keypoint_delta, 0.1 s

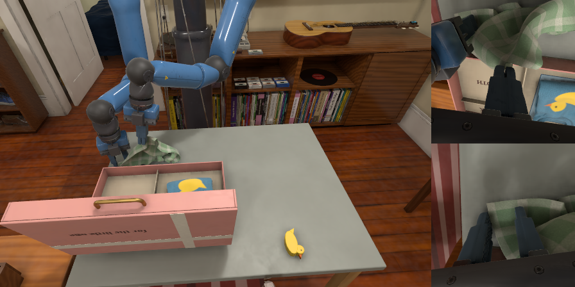R -353 644 607, 0 100 1, 93 0 36, 32. L -247 523 594, -16 98 -14, 99 15 -8, 1. Base. Camera 662, -1 68 74, 100 2 0

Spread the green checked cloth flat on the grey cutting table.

R500502500504501501496501498 L500500500496499500504501499 B500500500
